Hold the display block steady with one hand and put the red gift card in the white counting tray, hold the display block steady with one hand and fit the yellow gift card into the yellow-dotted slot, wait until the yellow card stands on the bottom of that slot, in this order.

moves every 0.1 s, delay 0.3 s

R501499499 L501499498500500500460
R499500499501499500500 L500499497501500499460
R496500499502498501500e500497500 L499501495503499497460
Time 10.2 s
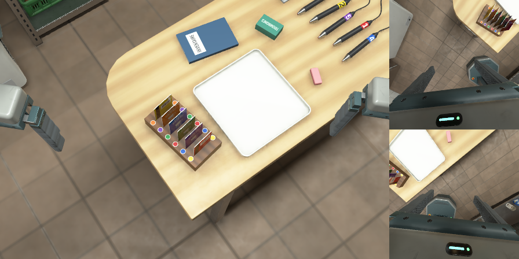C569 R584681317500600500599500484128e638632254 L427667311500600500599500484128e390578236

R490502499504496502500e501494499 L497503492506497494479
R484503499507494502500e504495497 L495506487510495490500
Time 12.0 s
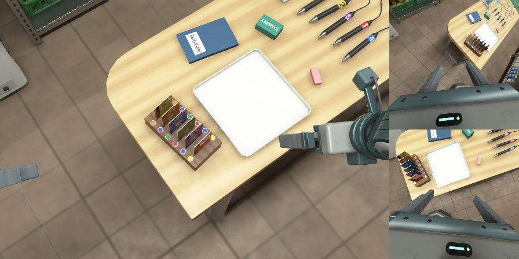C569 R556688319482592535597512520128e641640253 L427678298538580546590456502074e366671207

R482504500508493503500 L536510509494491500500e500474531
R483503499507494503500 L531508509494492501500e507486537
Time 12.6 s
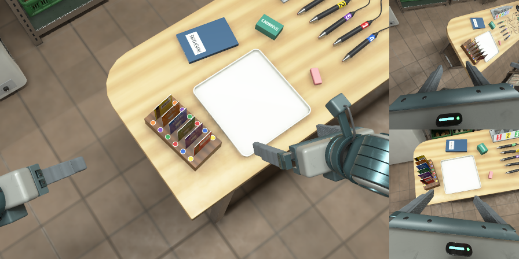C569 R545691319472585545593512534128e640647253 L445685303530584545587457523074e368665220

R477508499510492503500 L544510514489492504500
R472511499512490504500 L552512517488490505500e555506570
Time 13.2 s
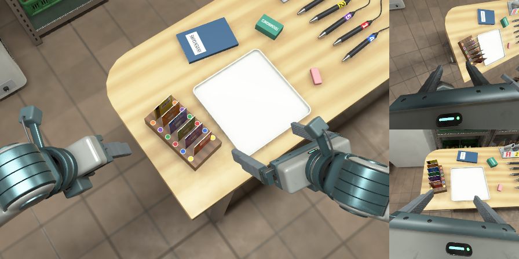C569 R534696320462575553587510548128e638655252 L466690310519593532585468542074e390672252

R469522498513489505500 L558514518486489505500e556465549
R469524497513489504500 L558514518486489505500e558464544
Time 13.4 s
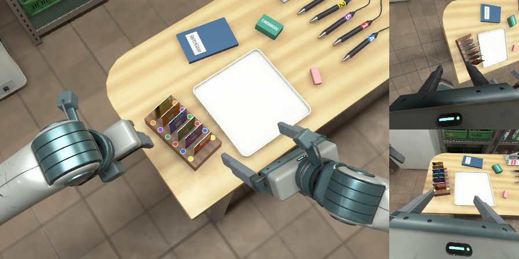C569 R527700320455569557583508556128e637660252 L478693314512597523582477552074e399667263

R471523497512490504500 L557513518487488505500e561461540
R474520497511491504500 L553511517488489505500e559464533
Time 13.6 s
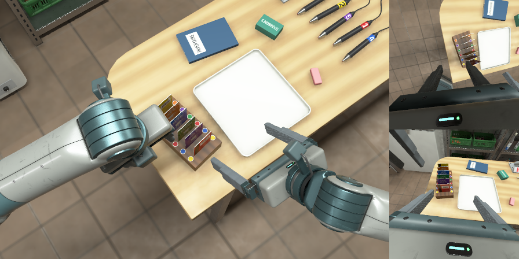C569 R523703320451565558580506560128e635666251 L486696317508598517580483557074e409661271

R482514498508493503500 L542508513491492503500e548476523
R489509498506495502500 L529505508494495502500
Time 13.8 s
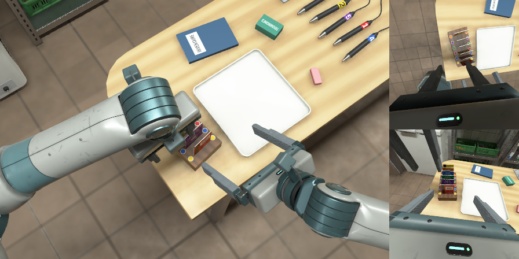C569 R518707320446560559575504566128e634671250 L495698320504599509576491564074e419654278

R494503498 L515503503497497500500
R496502498 L506501501
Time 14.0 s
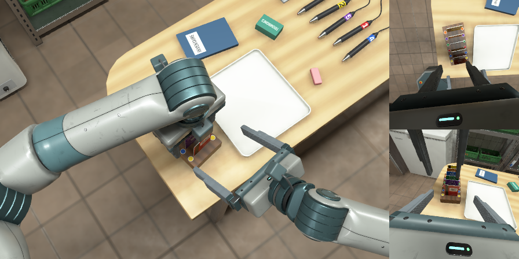C569 R513711320441555560572501570128e632676248 L505700324500600502572499569074e429649283

hold
hold
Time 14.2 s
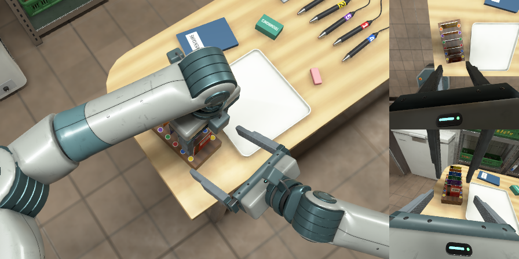C569 R513712319440553560571500571128e632677248 L507701324499600500571500570074e433648285

hold
hold
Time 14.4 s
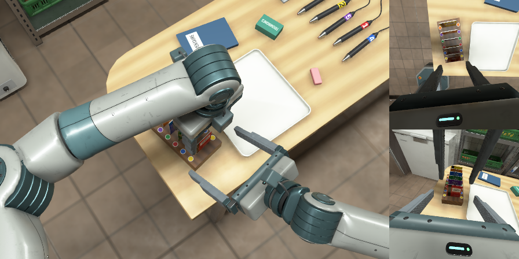C569 R512712319440553560571500571128e632678248 L507701324500600500571500571074e433648285

hold
hold
R501498498 L501498498
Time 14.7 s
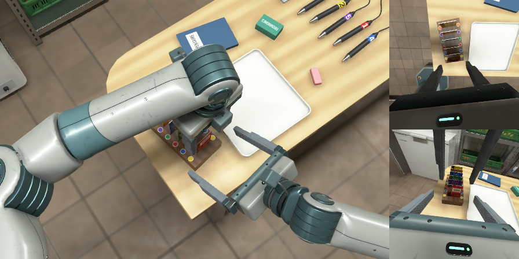C569 R512712319440553560571500571128e632678248 L507701324500600500571500571074e433648285

L501498497
R501498498
R500498498
hold
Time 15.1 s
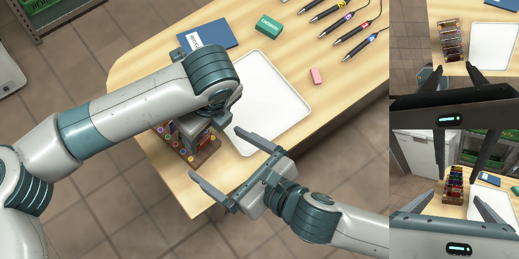C569 R512712319440553560571500571128e632678248 L507701324500600500571500571074e433648285

hold
R497503502500500500496 L498502501
